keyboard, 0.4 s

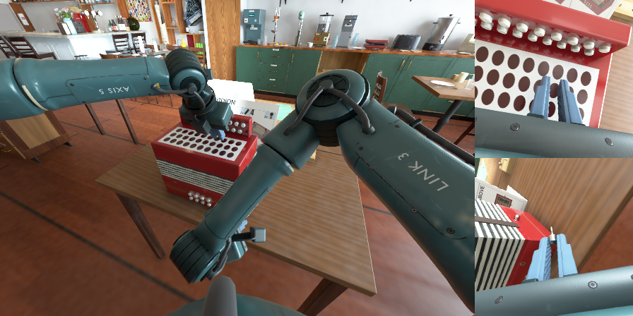R 10 423 271, 37 62 70, 38 58 -72, 11. L -54 255 431, 17 86 47, 93 1 -36, 12. Base. Head -4 38. Camera 521, 0 62 79, 100 0 0

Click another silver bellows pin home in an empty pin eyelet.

R> a56 f11 w25 i11 q21 l5 x10
